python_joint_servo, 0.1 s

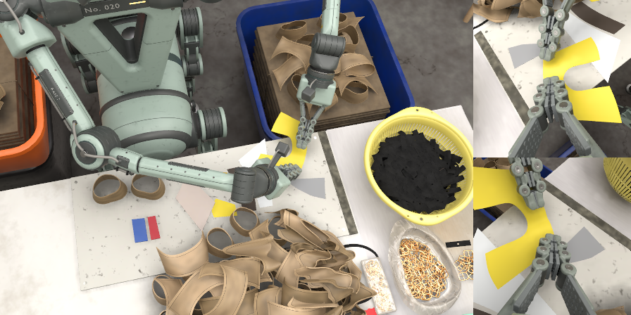R joints 61 -16 -64 57 -97 74 -57, 462 341 745, -31 61 -73, 89 46 1, 0. L joints 86 117 -105 134 -91 35 -16, 395 379 763, 58 -30 -76, -46 -89 0, 0. Torso joints 274. Camera 897 81 1897, -39 10 -91, 21 98 2
right.servo_j([1.058, -0.280, -1.114, 0.998, -1.697, 1.297, -0.996])
right.gripper.move(0.000)
left.servo_j([1.504, 2.047, -1.837, 2.337, -1.594, 0.617, -0.272])
left.gripper.move(0.000)
torso.move(0.274)

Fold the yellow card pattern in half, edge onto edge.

right.servo_j([1.057, -0.283, -1.118, 0.988, -1.701, 1.297, -0.999])
left.servo_j([1.492, 2.020, -1.861, 2.323, -1.627, 0.585, -0.252])
